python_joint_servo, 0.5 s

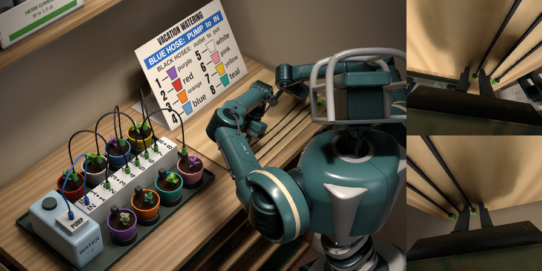R joints 89 37 -109 81 -119 89 -56, 561 -338 27, 17 -56 -81, 96 27 1, 22. L joints 90 -12 -114 53 -81 102 -11, 464 4 27, -15 50 -85, -96 -27 1, 22. Torso joints 372. Base. Camera -671 911 1488, 60 -41 -69, -56 -83 1
right.servo_j([1.554, 0.651, -1.908, 1.417, -2.076, 1.547, -0.982])
right.gripper.move(0.022)
left.servo_j([1.570, -0.217, -1.995, 0.930, -1.405, 1.779, -0.186])
left.gripper.move(0.022)
torso.move(0.372)
base.move(0.000, 0.000, 0.000)

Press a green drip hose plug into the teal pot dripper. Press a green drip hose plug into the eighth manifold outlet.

right.servo_j([1.558, 0.671, -1.911, 1.451, -2.081, 1.553, -0.968])
left.servo_j([1.575, -0.210, -1.991, 0.963, -1.400, 1.777, -0.159])
